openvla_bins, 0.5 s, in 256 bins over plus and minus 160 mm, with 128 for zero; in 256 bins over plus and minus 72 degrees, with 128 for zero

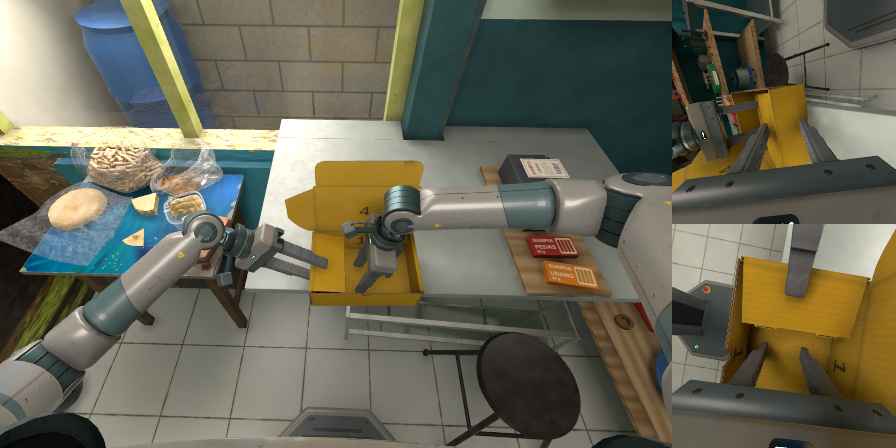R 59 126 766, -24 58 78, -1 -80 60, 60. L -51 104 734, 79 36 49, -61 48 64, 57. Base. Head 2 53. Camera 705, 0 -60 -80

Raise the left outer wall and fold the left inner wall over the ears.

138 98 88 128 125 131 120 128 128 129 128 128 128 111 128 128 128 128 128
